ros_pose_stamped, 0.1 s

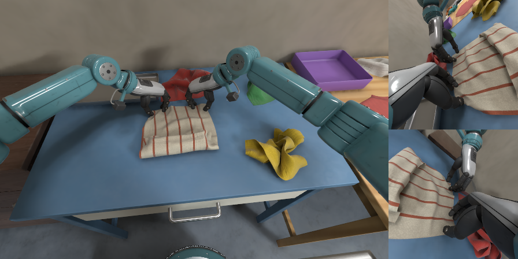R 607 -68 795, 0 2 -100, 43 90 2, 27, tips 15 25 124, 21 68 125, 4 67 125. L 605 75 796, 1 -1 -100, -42 91 -1, 28, tips 15 -23 125, 21 -66 126, 4 -67 125. Base. Head -6 54. Camera 178 -7 1261, 58 -6 -81, -10 -99 0
right_pose: {position: {x: 0.6072, y: -0.0683, z: 0.7953}, orientation: {x: -0.219, y: -0.976, z: -0.009, w: 0.001}}
right_gripper: {position: 0.0269}
right_thumb: {thumb_x: 0.0151, thumb_y: 0.0254, thumb_z: 0.1241}
right_index: {index_x: 0.0211, index_y: 0.0676, index_z: 0.1252}
right_middle: {middle_x: 0.0041, middle_y: 0.0669, middle_z: 0.1253}
left_pose: {position: {x: 0.6049, y: 0.0752, z: 0.7957}, orientation: {x: -0.217, y: 0.976, z: -0.006, w: 0.004}}
left_gripper: {position: 0.0282}
left_thumb: {thumb_x: 0.0149, thumb_y: -0.0234, thumb_z: 0.1250}
left_index: {index_x: 0.0212, index_y: -0.0660, index_z: 0.1258}
left_middle: {middle_x: 0.0044, middle_y: -0.0672, middle_z: 0.1255}
base: {forward: 0.0000, left: 0.0000, turn_left: 0.000}
head: {pan: -0.100, tilt: 0.948}

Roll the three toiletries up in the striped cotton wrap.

right_pose: {position: {x: 0.6081, y: -0.0669, z: 0.7933}, orientation: {x: -0.219, y: -0.976, z: -0.010, w: 0.001}}
right_gripper: {position: 0.0194}
right_thumb: {thumb_x: 0.0151, thumb_y: 0.0294, thumb_z: 0.1241}
right_index: {index_x: 0.0212, index_y: 0.0636, index_z: 0.1252}
right_middle: {middle_x: 0.0041, middle_y: 0.0619, middle_z: 0.1253}
left_pose: {position: {x: 0.6058, y: 0.0741, z: 0.7917}, orientation: {x: -0.216, y: 0.976, z: -0.007, w: 0.004}}
left_gripper: {position: 0.0162}
left_thumb: {thumb_x: 0.0149, thumb_y: -0.0304, thumb_z: 0.1250}
left_index: {index_x: 0.0212, index_y: -0.0590, index_z: 0.1258}
left_middle: {middle_x: 0.0044, middle_y: -0.0622, middle_z: 0.1255}
base: {forward: 0.0002, left: 0.0001, turn_left: 0.000}
